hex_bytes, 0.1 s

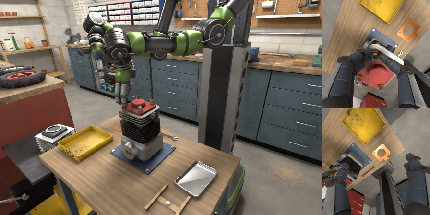R -281 238 834, 0 100 0, -28 0 96, 126, tips 0 -75 146, 12 74 147, -12 74 147. L -159 293 680, -14 99 2, 18 1 98, 14, tips 0 15 146, 12 -15 146, -12 -15 146. Base. Camera 549, -2 44 90, 100 4 0

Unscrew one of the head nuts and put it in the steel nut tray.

800800800800800800000800800800800800800800800800800800800800800800F4F8007E180080082D80180082C801800800800
